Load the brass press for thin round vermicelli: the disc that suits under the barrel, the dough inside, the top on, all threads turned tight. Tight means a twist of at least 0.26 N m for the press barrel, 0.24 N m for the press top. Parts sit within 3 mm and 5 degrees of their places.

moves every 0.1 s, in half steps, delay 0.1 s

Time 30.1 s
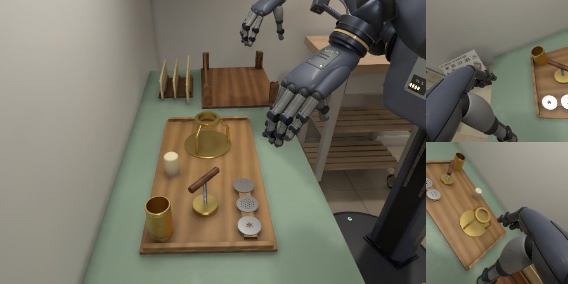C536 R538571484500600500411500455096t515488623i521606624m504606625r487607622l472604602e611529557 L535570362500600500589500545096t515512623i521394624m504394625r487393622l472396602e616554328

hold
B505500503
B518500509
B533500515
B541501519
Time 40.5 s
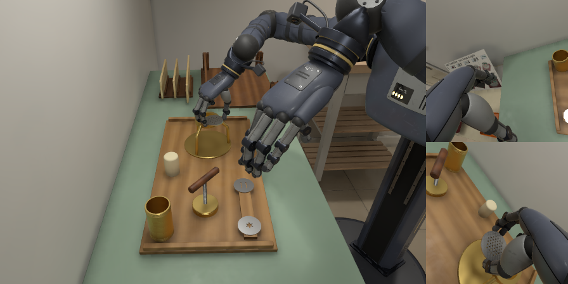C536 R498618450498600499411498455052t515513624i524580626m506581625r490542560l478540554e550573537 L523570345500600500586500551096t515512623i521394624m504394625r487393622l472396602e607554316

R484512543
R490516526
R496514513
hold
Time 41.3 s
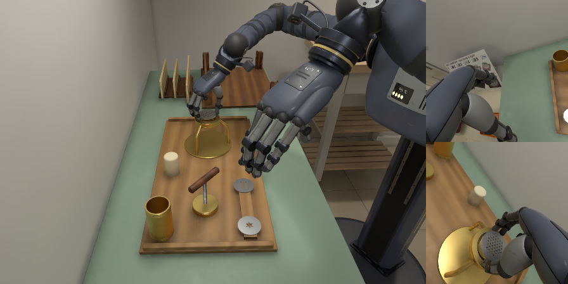C536 R493621461498600499412498453052t515513624i524580626m506581625r490542560l478540554e557569542 L523570345500600500586500551096t515512623i521394624m504394625r487393622l472396602e607554316

R502504500
R502504500t499504500m500498500
R500502500t500501500i500499500m500499500
Rt500499500i500501500m500501500
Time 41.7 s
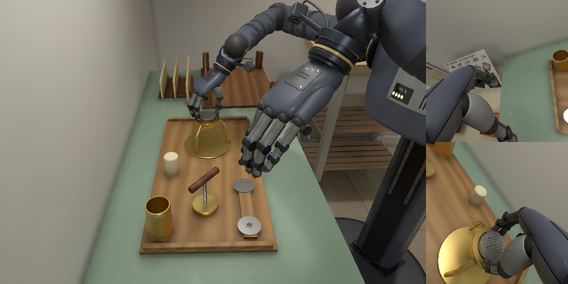C536 R494622461498600499412497453052t515513624i524580626m506581626r490542560l478540554e558569542 L523570345500600500586500551096t515512623i521394624m504394625r487393622l472396602e607554316

Rt500498500i500503500m500502500
Rt500496500i500504500m500504500
Rt500495500i500504500m500504500
Ri500503500r500500501
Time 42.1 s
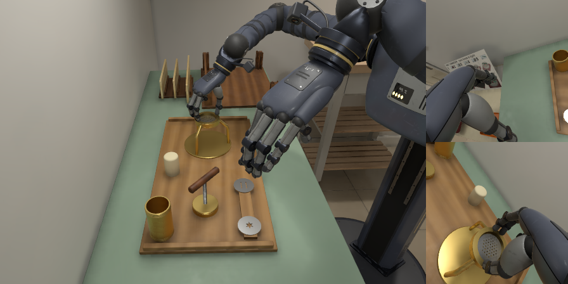C536 R493622461498600499412497453057t515511624i524583626m506583626r490542560l478540554e558569542 L523570345500600500586500551096t515512623i521394624m504394625r487393622l472396602e607554316

R502500500r500499503l500499502
Rr500498503l500499504
Rr500498503
R500500500r500500502l501499502
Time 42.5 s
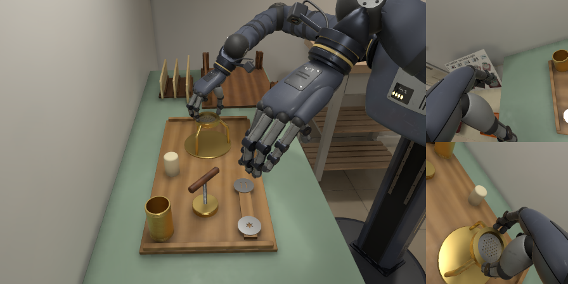C536 R494622461498600499412497453063t515507624i524586626m506586626r490540562l478540557e558569542 L523570345500600500586500551096t515512623i521394624m504394625r487393622l472396602e607554316

Rr500500502l501500501
Rl501500501
Rr500500502l500500501
hold
R500498498t500496500i500504500m500504500
R496492486500498498500
R491488469500494498500t500497500
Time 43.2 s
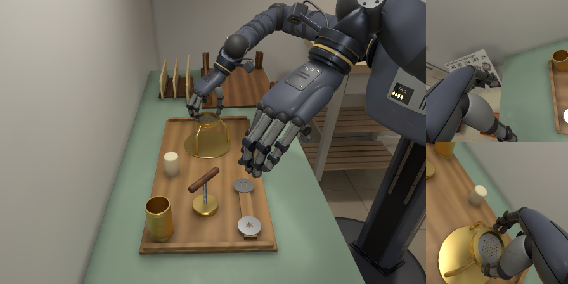C536 R494622461498600499412497453065t515506624i524587626m506587626r490540566l479539560e558569542 L523570345500600500586500551096t515512623i521394624m504394625r487393622l472396602e607554316

R480488438502490500500
R472490409502488500500
R467494392500486500500
R464496386500484500500
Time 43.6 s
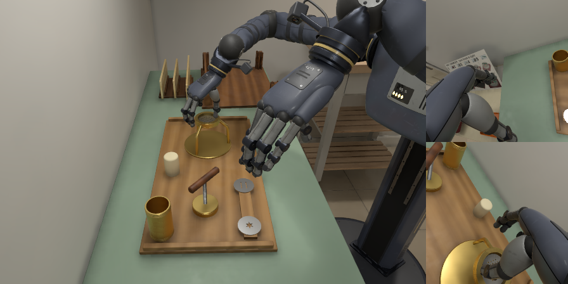C536 R490620448499600499415499447071t515504624i524589626m506590626r490540566l479539560e547575533 L524570345500600500586500551096t515512623i521394624m504394625r487393622l472396602e607554316

R464496384500484500500e431524405
R466496384500484502500
R466498384500484502500
R466500384500484500500
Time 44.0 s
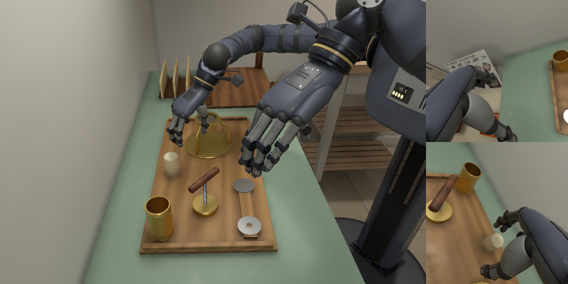C536 R482619422499600499423499437071t515504624i524589626m506590626r490540566l479539560e532581512 L523570345500600500586500551096t515512623i521394624m504394625r487393622l472396602e607554316

R464498384500484500500
R464498384500484500500
R464498384500486502500
R466500388500486502500
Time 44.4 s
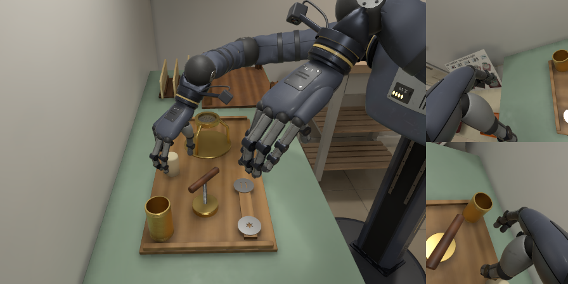C536 R475619396501600500431501427071t515504624i524589626m506590626r490540566l479539560e523583486 L523570345500600500586500551096t515512623i521394624m504394625r487393622l472396602e607554316

R471504403498486502500
R474506421498488502500
R480510448498492502500
R489512469498494502500
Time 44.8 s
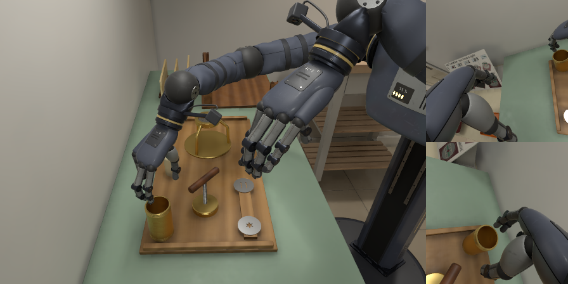C536 R468619374501600501439501421071t515504624i524589626m506590626r490540566l479539560e523582461 L523570345500600500586500551096t515512623i521394624m504394625r487393622l472396602e607554316

R494510489
hold
hold
hold
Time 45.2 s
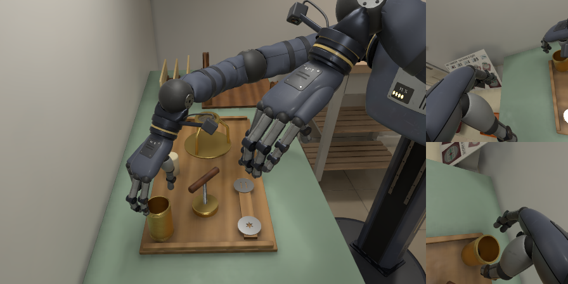C536 R467621370500600500441500419071t515504624i524590626m506590626r490540566l479539560e524582456 L523570345500600500586500551096t515512623i521394624m504394625r487393622l472396602e607554316

R498504502
R498510500
R498522500e500502500
R498530502
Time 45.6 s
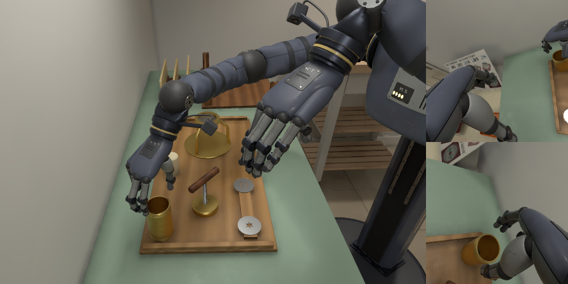C536 R467622371500600500441500419071t515504624i524590626m506590626r490540566l479539560e524582456 L523570345500600500586500551096t515512623i521394624m504394625r487393622l472396602e607554316

R498534502
R500534502t500505500i500497500m500496500
R500526500t500513500i500490500m500488500
R500514500i500490500m500488500
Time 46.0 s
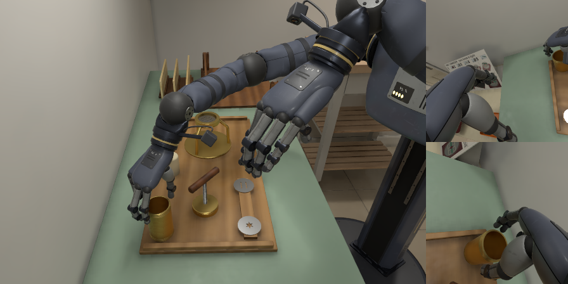C536 R466630371500600500441500419069t515505624i524589626m506589626r490540566l479539560e525585456 L523570345500600500586500551096t515512623i521394624m504394625r487393622l472396602e607554316

R502506500t500510500i500489500m500493500
Rt500498500i500495500m500500499
Rt500503500i499499500m500496499
Rt501512499i499496499m500492498r500500498l500500498
Rt502520497i499492498m500489498r500500497l501500497
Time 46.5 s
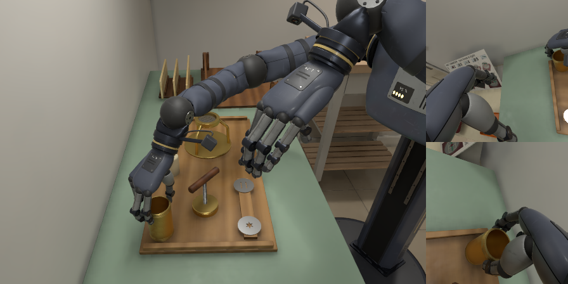C536 R466631371500600500441500419054t515511625i524580626m506581625r490540566l479539560e525586456 L523570345500600500586500551096t515512623i521394624m504394625r487393622l472396602e607554316

Rt502520497i499491499
Rt501521497i499489499m500488498r500500497l501501497
R503490506500496500500r500500497
R505480517500492500500l500500498
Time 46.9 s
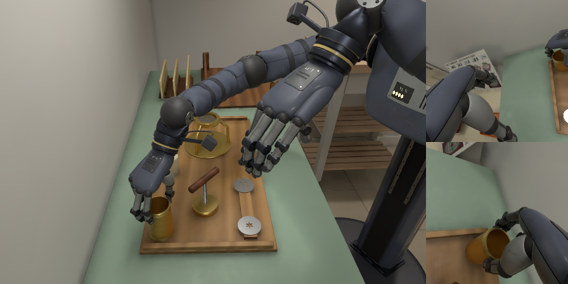C536 R466631371500600500441500419051t515514624i524579625m506580625r491540563l479539556e525586456 L523570345500600500586500551096t515512623i521394624m504394625r487393622l472396602e607554316

R512468541500486500500m500488497r500500497l500500498
R520458564500480500500
R525452583500476500500r499501497l500501498
R529452595500472498500
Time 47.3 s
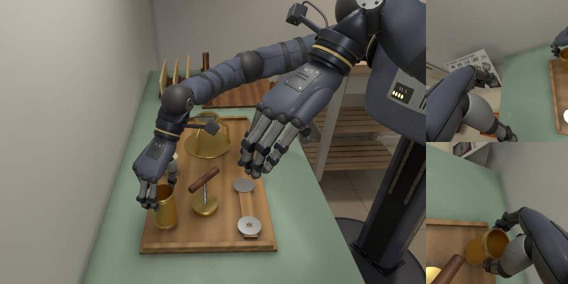C536 R469627379500600501450500413051t515513625i524579626m506579626r491540559l479540554e523585467 L523570344500600500586500551096t515512623i521394624m504394625r487393622l472396602e607554316

R532454600500472498500
R534456600500472500500r500501499l500501499
R534458600500472500500e514484589
R532458600500472498500e519482584
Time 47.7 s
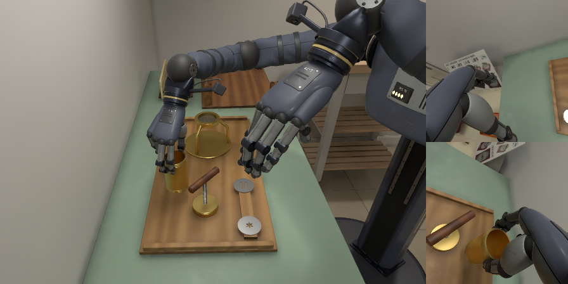C536 R475618401499600501469500405051t515513625i524579626m506579626r490541557l478541552e524585488 L523570345500600500586500551096t515512623i521394624m504394625r487393622l472396602e607554316

R532458600500472498500r500501499e524486579
R532458600500472498500e528486575
R532458600500472498500e529484568
R532458600500472498500r500502499l500500499e530480564
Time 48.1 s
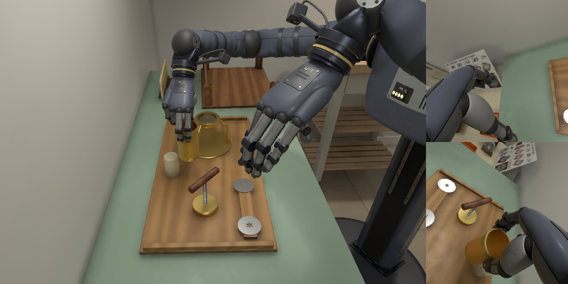C536 R482610423499600500489500401051t515513625i524579626m506579626r490542556l478542552e529581506 L523570345500600500586500551096t515512623i521394624m504394625r487393622l472396602e607554316

R532458600500470498500e532476560
R531460598500470500500
R528466591500474500500
R526478579500476498500
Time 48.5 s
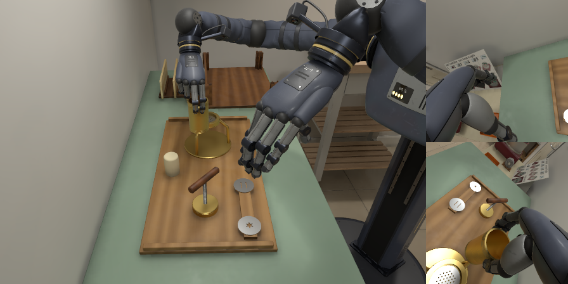C536 R488602445499600500511500401051t515513625i524579626m506579626r490543556l478542551e536577520 L523570345500600500586500551096t515512623i521394624m504394625r487393622l472396602e607554316

R520490564500476498500
R514504548502480498500
R509514529502486500500
R504518512500490500500
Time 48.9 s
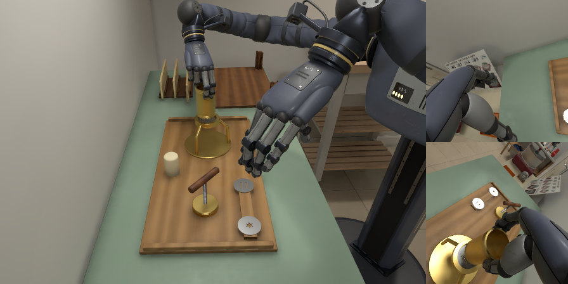C536 R493601459500600500528500404051t515513625i524579626m506579626r490544556l478542551e541575527 L523570345500600500586500551096t515512623i521394624m504394625r487393622l472396602e607554316

R503510504
R502500500
hold
hold
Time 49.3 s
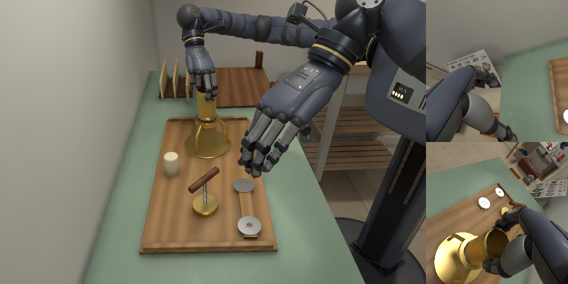C536 R493603461500600500532500405051t515513625i524579626m506579626r490544556l478542551e542576528 L523570345500600500586500551096t515512623i521394624m504394625r487393622l472396602e607554316

R502496500
hold
R502496500
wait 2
R502500498
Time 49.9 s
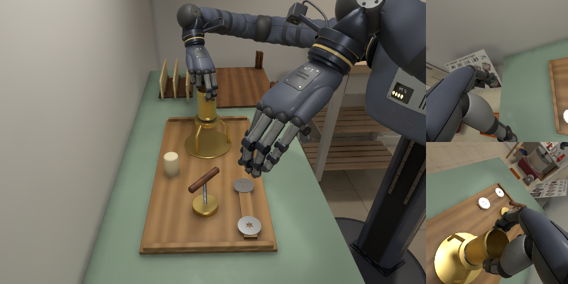C536 R493603461500600500532500405051t515513625i524579626m506579626r490544556l478542551e542576528 L523570345500600500586500551096t515512623i521394624m504394625r487393622l472396602e607554316

R500506498
R500508498
R502508500
R502506500
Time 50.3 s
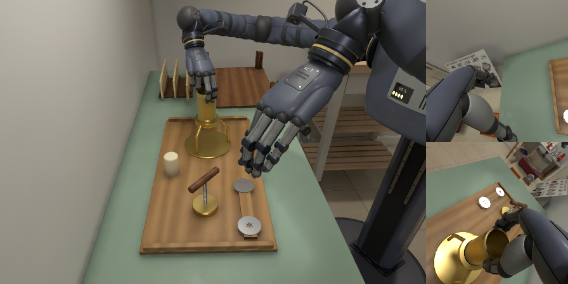C536 R493605461500600500532500405051t515513625i524579626m506579626r490544556l478542551e542576528 L523570345500600500586500551096t515512623i521394624m504394625r487393622l472396602e607554316

R502502500
hold
R500500498500502500500
R502500500500518500500
